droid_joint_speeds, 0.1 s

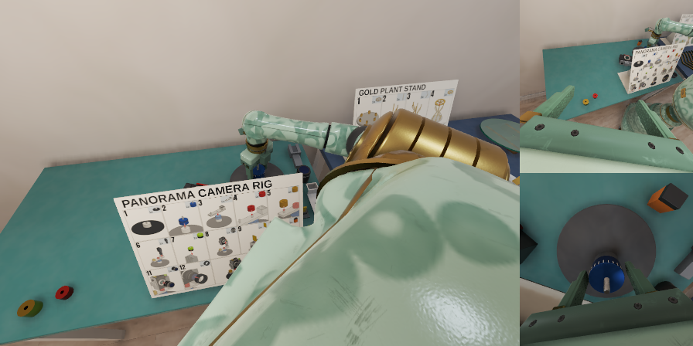R joints 9 57 -16 100 90 -106 -124, 371 -440 70, -1 0 -100, -9 -100 0, 66. L joints 69 67 -41 92 -92 99 -79, 490 311 424, 23 -72 -65, -96 -29 -2, 110. Torso joints 402. Base. Head -54 50. Camera 90 -62 633, 37 -52 -77, -81 -58 0

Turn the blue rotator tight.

[0.03, 0.06, -0.04, -0.03, 0.07, 0.08, -1.64, 0.40, 0.00, 0.00, 0.00, 0.00, 0.00, 0.00, 0.00, 0.00, -0.001, 0.000, 0.000, 0.00, 0.00, 0.00]
